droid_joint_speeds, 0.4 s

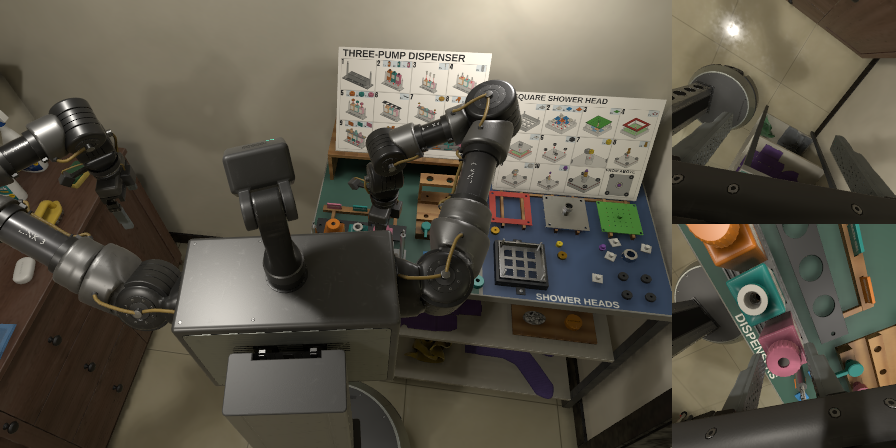R joints 106 27 -115 131 -67 0 -58, 400 -188 994, 0 0 -100, 93 -36 0, 45. L joints 149 60 -132 128 -84 28 -113, 380 420 1166, 0 0 -100, 99 16 0, 110. Torso joints 798. Base. Camera -353 -112 2057, 59 4 -81, -1 -100 -6

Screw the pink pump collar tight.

[0.01, 0.00, -0.01, -0.01, 0.01, 0.01, -1.80, 0.60, 0.00, 0.00, 0.00, 0.00, 0.00, 0.00, 0.00, 0.00, -0.001, 0.000, 0.000, 0.000]
